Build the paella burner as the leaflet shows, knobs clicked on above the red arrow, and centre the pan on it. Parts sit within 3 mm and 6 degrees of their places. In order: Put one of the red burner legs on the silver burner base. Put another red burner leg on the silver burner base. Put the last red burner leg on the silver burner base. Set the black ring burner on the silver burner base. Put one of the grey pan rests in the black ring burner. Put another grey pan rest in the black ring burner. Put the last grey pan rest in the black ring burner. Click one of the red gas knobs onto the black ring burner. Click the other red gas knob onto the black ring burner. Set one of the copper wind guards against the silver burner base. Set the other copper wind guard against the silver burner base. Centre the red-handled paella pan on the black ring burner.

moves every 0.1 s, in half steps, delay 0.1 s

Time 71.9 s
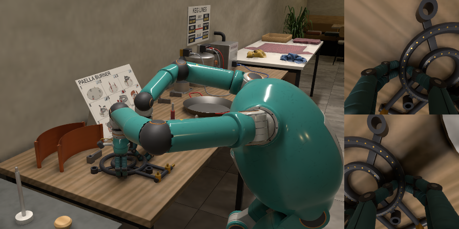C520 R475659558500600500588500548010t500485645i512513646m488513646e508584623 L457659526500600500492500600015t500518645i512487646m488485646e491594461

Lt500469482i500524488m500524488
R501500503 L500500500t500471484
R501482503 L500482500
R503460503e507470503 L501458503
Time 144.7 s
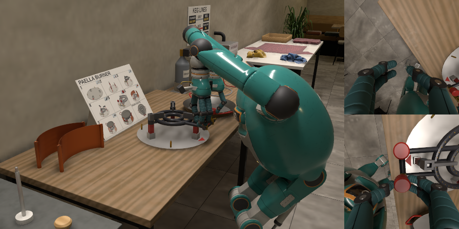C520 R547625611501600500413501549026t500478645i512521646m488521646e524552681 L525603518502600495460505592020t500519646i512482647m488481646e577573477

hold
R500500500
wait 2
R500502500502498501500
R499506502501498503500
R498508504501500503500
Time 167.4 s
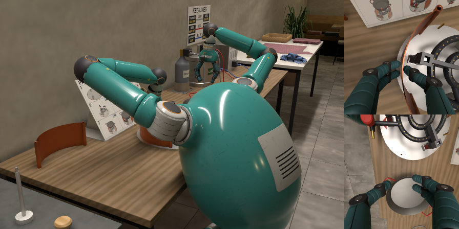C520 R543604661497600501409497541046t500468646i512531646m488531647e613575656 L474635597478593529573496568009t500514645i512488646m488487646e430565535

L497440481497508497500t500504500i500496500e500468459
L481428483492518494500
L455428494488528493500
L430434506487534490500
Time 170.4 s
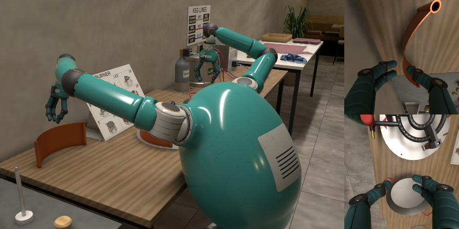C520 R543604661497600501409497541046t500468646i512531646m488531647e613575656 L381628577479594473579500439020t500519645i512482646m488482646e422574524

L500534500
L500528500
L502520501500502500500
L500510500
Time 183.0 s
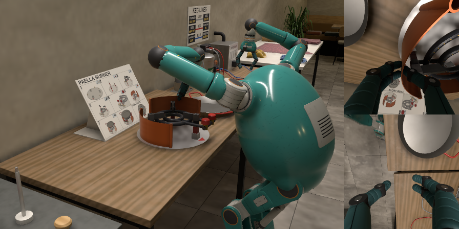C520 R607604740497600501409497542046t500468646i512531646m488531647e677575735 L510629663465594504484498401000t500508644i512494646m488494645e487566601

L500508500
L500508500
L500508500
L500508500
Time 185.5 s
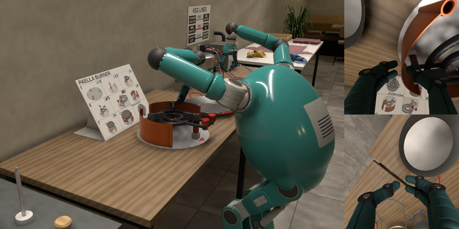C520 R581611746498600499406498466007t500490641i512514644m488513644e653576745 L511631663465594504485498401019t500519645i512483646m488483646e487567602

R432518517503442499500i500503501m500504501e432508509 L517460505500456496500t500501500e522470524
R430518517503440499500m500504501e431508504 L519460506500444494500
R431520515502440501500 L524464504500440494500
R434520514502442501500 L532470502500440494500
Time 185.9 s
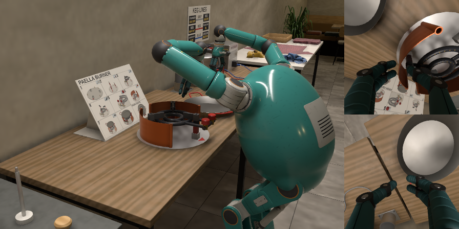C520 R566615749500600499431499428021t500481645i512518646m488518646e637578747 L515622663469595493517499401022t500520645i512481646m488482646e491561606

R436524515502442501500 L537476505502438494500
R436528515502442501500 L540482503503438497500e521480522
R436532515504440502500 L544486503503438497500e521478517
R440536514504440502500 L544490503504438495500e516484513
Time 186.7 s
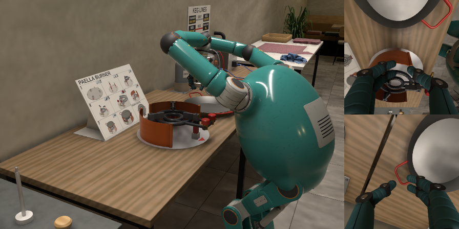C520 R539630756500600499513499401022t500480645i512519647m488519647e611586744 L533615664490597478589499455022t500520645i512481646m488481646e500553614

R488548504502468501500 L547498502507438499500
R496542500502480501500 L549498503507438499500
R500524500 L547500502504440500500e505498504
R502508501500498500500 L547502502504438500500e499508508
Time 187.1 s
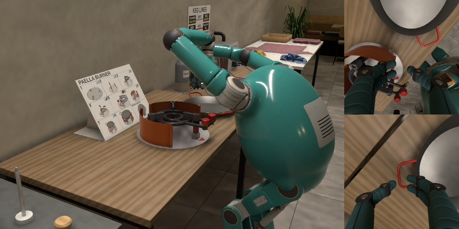C520 R535641756500600500539500408022t500480645i512519647m488519647e608591744 L544614665501598481600499501022t500520645i512481646m488481646e502550614

R500500500 L547504502506438502500e499506508
L547504502506438502500e508494506
L547508502506438502500e508496508
L548512500505438504500e505504515
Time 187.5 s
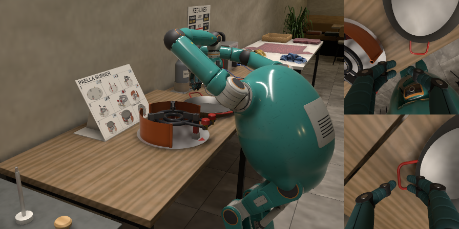C520 R535641756500600500540500408022t500480645i512519647m488519647e609592744 L554615666507599487589500546022t500520645i512481646m488481646e503550616

L545516501503438503500e508504518
L542520502503438503500e511502520
L540526502502438505500e515500521
L537532500502438505500e515504526
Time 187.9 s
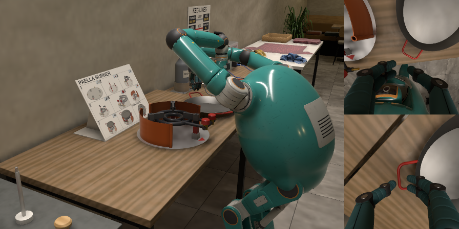C520 R535641756500600500540500408022t500480645i512519647m488519647e609591744 L565618666508600494558500581022t500520645i512481646m488481646e505550620

L532536502502438505500e515504526
L525538502502438505500e521498524
L520544499500438506500e517506527
L515544500500440506500e517508527
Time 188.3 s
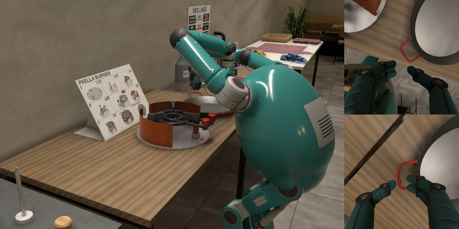C520 R535641756500600500540500408022t500480645i512519647m488519647e609591744 L572626667505600499514500599022t500520645i512481646m488481646e510551626

L508546501500442504500
L504542500500446504500e513508521
L503542499498460504500e503524525
L500538500499476502500
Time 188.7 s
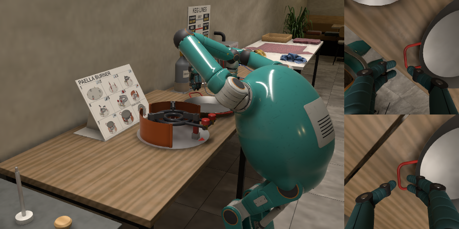C520 R535641756500600500540500408022t500480645i512519647m488519647e609591744 L574636667501600501471500596022t500520645i512481646m488481646e513552631

L500524500500488500500
hold
hold
hold
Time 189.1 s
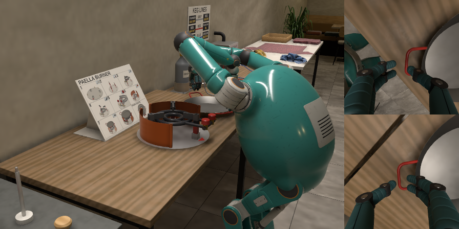C520 R535641756500600500540500408022t500480645i512519647m488519647e609591744 L574641667500600500460500592022t500520645i512481646m488481646e513555634

hold
hold
hold
R502500501
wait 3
R498522506 L495518507
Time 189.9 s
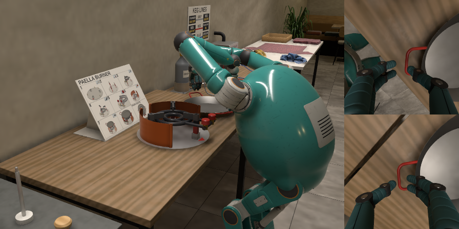C520 R536641756500600500540500408022t500480645i512519647m488519647e609591744 L574641667500600500460500592022t500520645i512481646m488481646e513555634

R495542511500498500500 L489534515499502502500
R496544509 L490538513
R498534504 L494534508
R500524500 L498528504500500500500
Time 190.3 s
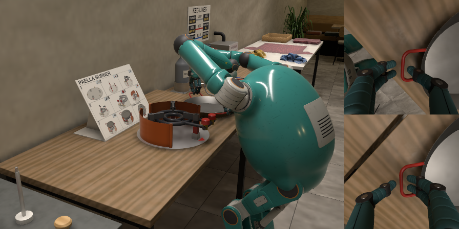C520 R535649758500600500541500409022t500480645i512519647m488519647e608595744 L573648669500600500461500592022t500520645i512481646m488481646e513559636

R500518500 L499522502
R500512500 L499518502
L500514500
R500500500 L501508498
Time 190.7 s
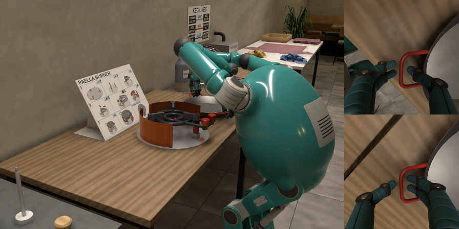C520 R535653758500600500541500409022t500480645i512519647m488519647e608597744 L573653670500600500461500592022t500520645i512481646m488481646e513562639

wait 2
Rt500504500i500496500m500496500 Lt500496500i500503500m500504500
Rt500505500i500495500m500495500 Li500504500
Lt500496500m500504500
Rt500505500i500495500m500495500 Lt500496500i500504500m500505500
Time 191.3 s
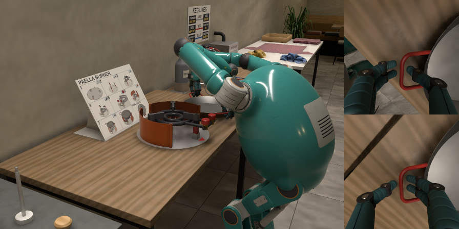C520 R535653758500600500541500409017t500482645i512516647m488517647e608597744 L573653669500600500461500592018t500518645i512482646m488484646e513562639

Rt500505500i500495500m500495500 Lt500496500i500504500
Rt500505500i500495500m500495500 Lt500496500i500504500m500505500
Rt500505500i500495500m500495500 Lt500496500i500504500m500505500
Rt500505500i500495500m500495500 Lt500496500i500504500m500505500
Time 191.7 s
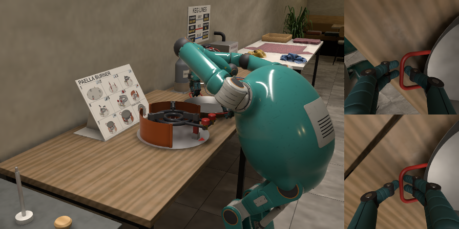C520 R535653758500600500541500409006t500488645i512511647m488511647e608597744 L573653669500600500461500592009t500514645i512487646m488488646e513562639

Rt500505500i500495500m500495500 Lt500496500i500504500m500505500
Rt500503499i500497499m500497499 Lt500496500i500504500m500505500
R500496500t500512494i500490496m500490496 L500498500t500496500i500504500
R500476500t500522487i500483491m500483491e496482498 L498476499t500496500i500504500
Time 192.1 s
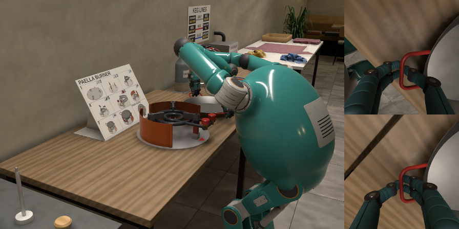C520 R535653758500600500541500409000t500493645i512506647m488506647e608597744 L573653669500600500461500592000t500509645i512491646m488494647e513562639

R501452498t500529480i500478487m500478487e499468497 L496452498t500498499i500502499m500502499
R503432493500506500500t500526482 L488438488500504500500t500488494i500509496m500511495
R507422488500510500500t500525482 L477424477500510500500t500478486i500518490m500521489
R511418485500514500500t500524483i500481489 L465418470500516500500t500472481i500525486m500527484
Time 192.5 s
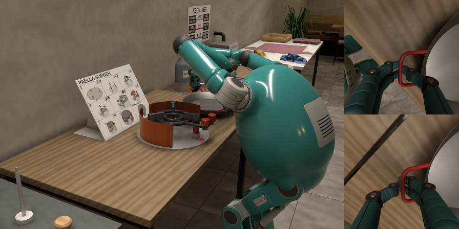C520 R535644758500600500539500408000t500498643i512501644m488502644e608592744 L571645668500600500462500593000t500506645i512493647m488494647e512558635

R514420482500518500500 L458418465500518500500t500475483i500522487
R512424477500520500500m500481489 L452422459500518500500i500520489m500522487
R510426470500520500500 L448426453500520500500e462482413
R504438458498518499500 L441436443498520499500e461490406
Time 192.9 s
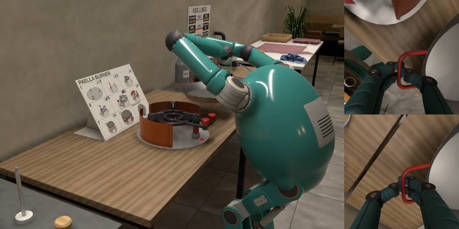C520 R538627754500600500527500404000t500499642i512501644m488502644e610585743 L562628661500600500474500597000t500500642i512498644m488499645e503552619

R498448447498518499500 L435448437498520499500e457502400
R493460439500518500500e494470489 L431460431500520500500e459512394
R493472434500518500500e496464488 L428470427499520502500e465520390
R491478432498518499500e492470488 L428478427499518502500e471528386
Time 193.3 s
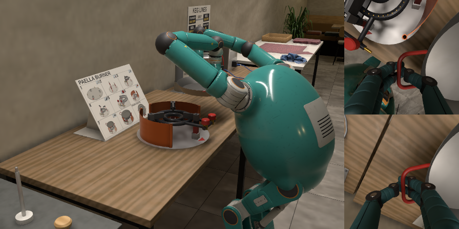C520 R538616743500600500513500401000t500499642i512501644m488501644e609578741 L548617647500600500489500599000t500500642i512498644m488499645e494552597

R490484429498520499500e488482488 L428484429500518500500e480534386
R489490426497520501500e485488489 L426488428498520499500e490538383
R489492426497518501500 L426492428499520502500e499542387
R490494424500518500500 L427496431499518502500e508544393
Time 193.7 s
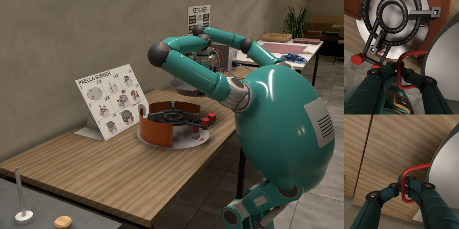C520 R535613728500600500498500400000t500499642i512501644m488501644e607574739 L532613631500600500503500600000t500500642i512497644m488499645e489560571

R491496423500518500500 L426496433500518500500e519542395
R489500422498518499500 L424496432500520500500e528542401
R489498422500518500500 L425496435499520502500e532538412
R490498420500518500500 L426498437499518502500
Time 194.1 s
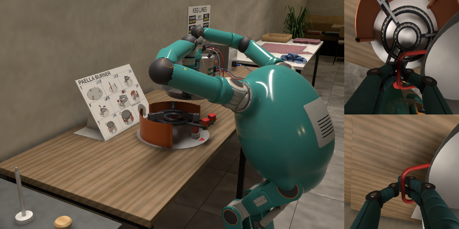C520 R533612711500600500484500401000t500499642i512501644m488501644e601572735 L516613616500600500518500598000t500500642i512498644m488499645e493570546

R491498418500520500500 L425498436499518502500
R489496417497520501500 L426498437499520502500
R488498415497518501500 L426498437499520502500
R487500417500518500500 L428500440499520502500
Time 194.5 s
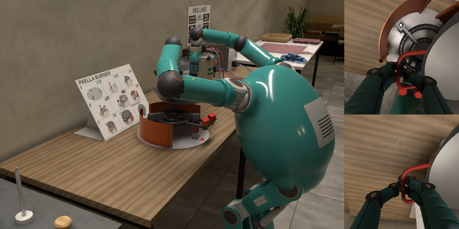C520 R531612693500600500470500405000t500499642i512501644m488501644e594569730 L499613601500600500531500595000t500499642i512498644m488499645e501577531

R488500415500518500500e463482459 L429502442499518502500
R489502422500518500500e467482460 L435502447499516502500e521518476
R490504431500514500500e468488461 L443504455501516503500
R488508450499510502500 L458508465499512502500
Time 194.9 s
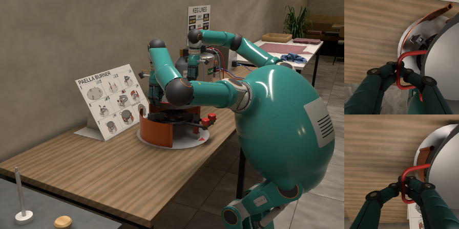C520 R528613675500600500457500410000t500499642i512501644m488501644e586566721 L484614588501600500544500590000t500499642i512498644m488499645e508581523

R489508465 L472512473
R492506482500502500500 L486506486499502502500
hold
hold
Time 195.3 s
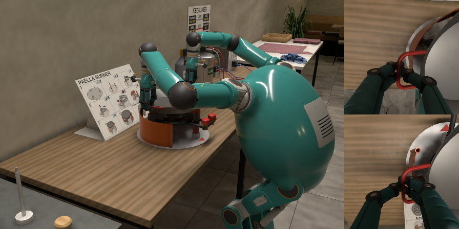C520 R526615667500600500453500412000t500499642i512501644m488501644e581566716 L478616582500600500549500587000t500499642i512498644m488499645e510583520

L501498503
hold
hold
hold
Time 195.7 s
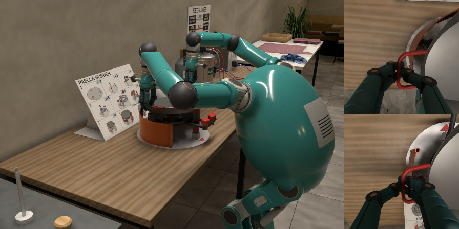C520 R526615667500600500453500412000t500499642i512501644m488501644e581566716 L478616582500600500549500587000t500499642i512498644m488499645e510583520

R504502500 L507502499501500503500
R506506500501498503500 L512506498501498503500
R509508499 L513508499501498503500
R507506499501498503500 L512508498501498503500
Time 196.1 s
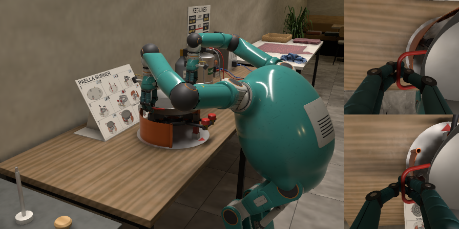C520 R527616667499600501454500411000t500499642i512501644m488501644e581567717 L479617582498600501548500588000t500499642i512498644m488499645e511583519

R504508500 L507508499
R502508501 L504508500
R500508500 L502508501
R500508500 L500508500
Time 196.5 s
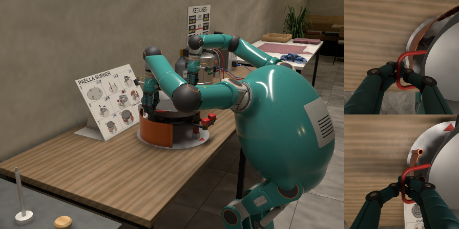C520 R527619667498600501454500411000t500499642i512501644m488501644e582568718 L480620582498600501548500588000t500499642i512498644m488499645e513584518

R501508498 L500508500
R500508500 L500508500
R500508500 L502508501
R500508500 L502508501
